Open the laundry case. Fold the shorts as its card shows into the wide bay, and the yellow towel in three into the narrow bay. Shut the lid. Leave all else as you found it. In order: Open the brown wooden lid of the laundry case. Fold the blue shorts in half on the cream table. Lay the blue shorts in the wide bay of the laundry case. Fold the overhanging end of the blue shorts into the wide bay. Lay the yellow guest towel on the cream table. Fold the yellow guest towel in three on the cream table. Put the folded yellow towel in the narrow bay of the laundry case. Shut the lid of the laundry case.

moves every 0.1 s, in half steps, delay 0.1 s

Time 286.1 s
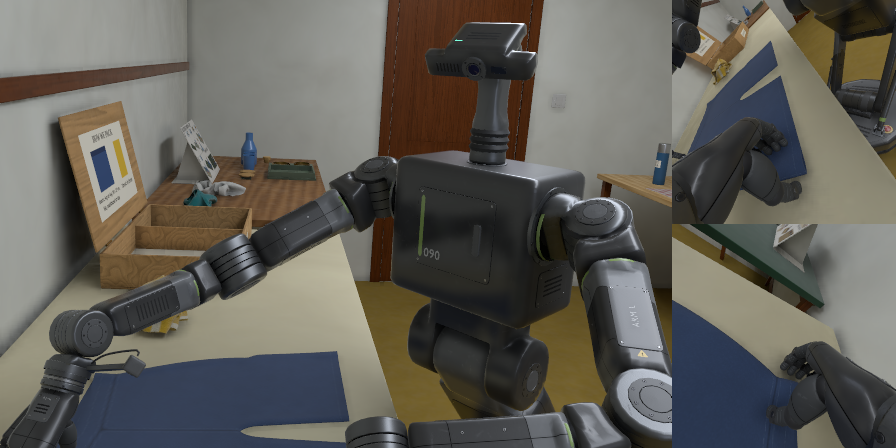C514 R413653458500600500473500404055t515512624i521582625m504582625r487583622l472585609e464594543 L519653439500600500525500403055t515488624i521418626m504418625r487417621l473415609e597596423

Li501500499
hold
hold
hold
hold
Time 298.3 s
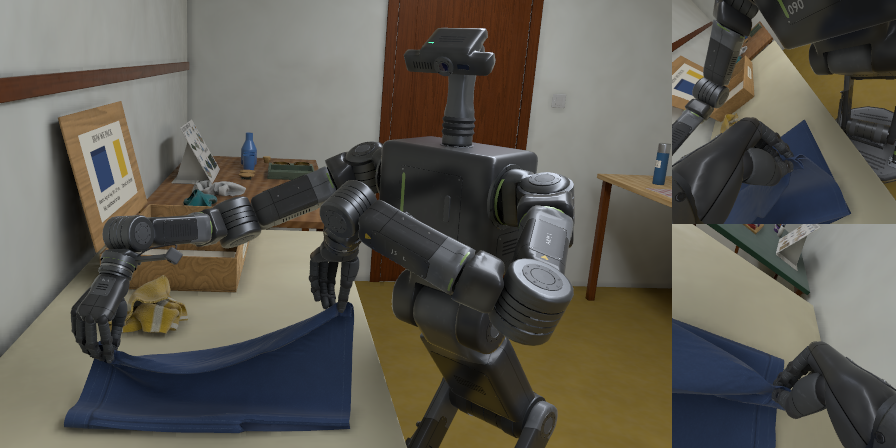C514 R410634529500600495478496403000t517534624i521548625m505547625r487547622l472549610e453595622 L512608537501600500515500401000t514458624i522445626m501447626r487453622l473451610e577583480

R501506510486494502500 L499526536500504502500
R501508510486494502500 L501526534
R500508512488496504500 L501526534
R500508512488496504500 L499526536500502500500
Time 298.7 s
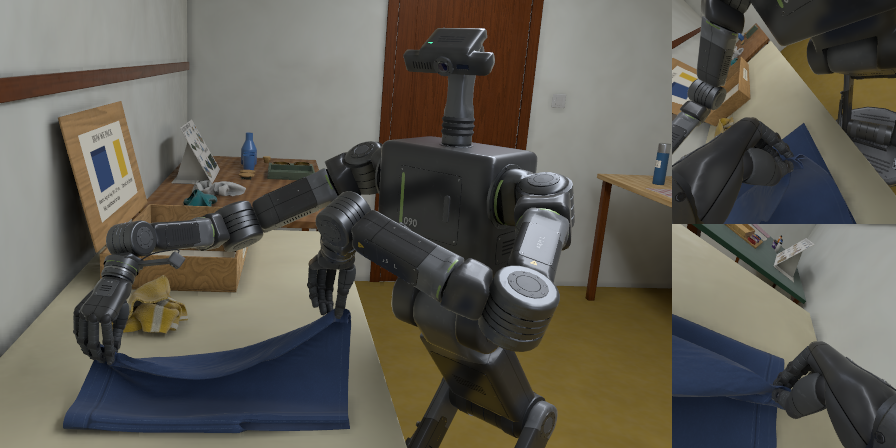C514 R410636531498599486482486403000t517534624i521548625m505547625r487547622l472549610e454598627 L511614545500600500513500401000t514458624i522445626m501447626r487453622l473451610e574586483

R502506512488496504500 L499526536500504500500
R501506510488494502500 L499526534500504500500
R501508510488494502500 L500528530
R499508510488496502500 L500530530496502501500
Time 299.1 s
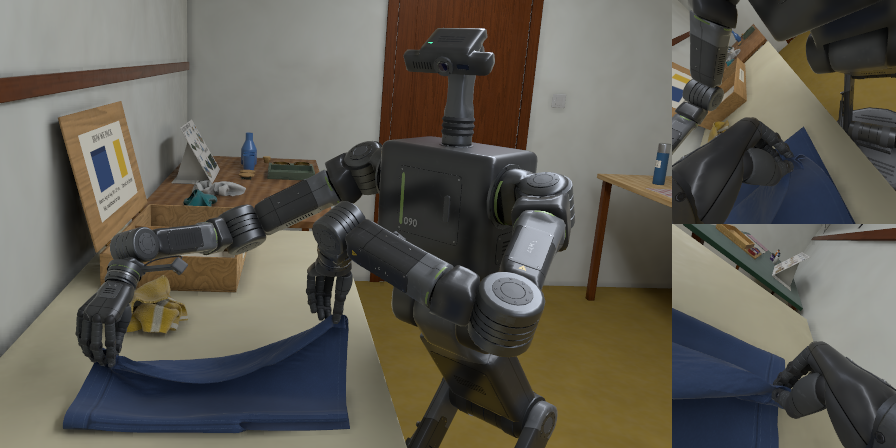C514 R409638533497597478486478404000t517534624i521549625m505547625r487547622l472549610e455601631 L511620552500600499511499401000t515458624i522445626m501447626r487453622l473451610e571590486

R499510510488496502500 L502532528494502501500
R499510510488494502500 L502534526494504501500
R501512510488494502500 L502536526494502501500
R501512508488494502500 L500534526494502499500
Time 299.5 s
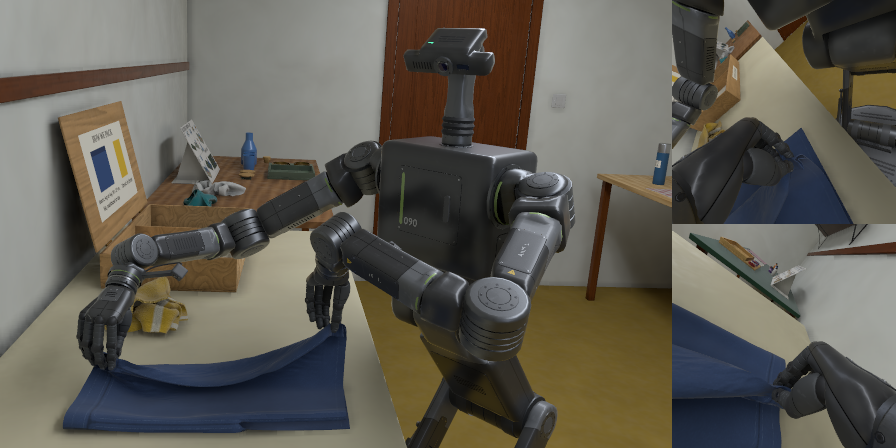C514 R409641534497595470489469405000t517534624i521549625m505547625r487547622l472549610e457605634 L510627558500600496509496401000t515458624i522445626m501447626r487453622l473451610e568593489

R501510508488494502500 L500534526494502499500
R501510508488494502500 L499534524492502501500
R499510508488496502500t504541478 L501536524492502501500
R499512508488496502500 L501536524494502501500
